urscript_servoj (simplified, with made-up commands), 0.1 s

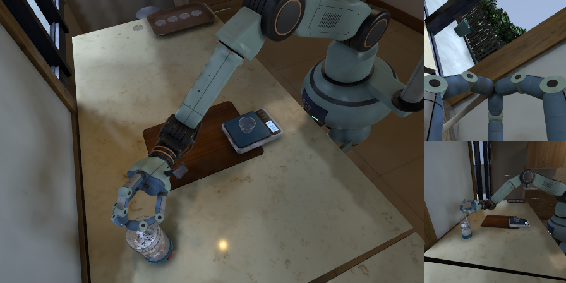R joints -10 50 73 132 61 -87, 735 295 227, 64 76 11, 65 -61 47, 5, tips 0 -12 132, 8 4 132, -10 6 131. Torso joints 167. Camera 606 503 659, -17 -58 -79, -92 38 -8
servoj([-0.1675, 0.8732, 1.2696, 2.3015, 1.0633, -1.5123])
rq_move(246)
set_thumb([0.000, -0.012, 0.132])
set_index([0.008, 0.004, 0.132])
set_middle([-0.010, 0.006, 0.131])
set_torso([0.167])

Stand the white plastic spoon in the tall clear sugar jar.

servoj([-0.1677, 0.8299, 1.2783, 2.1840, 0.9165, -1.4242])
rq_move(251)
set_thumb([0.000, -0.011, 0.131])
set_index([0.007, 0.004, 0.131])
set_middle([-0.008, 0.005, 0.130])
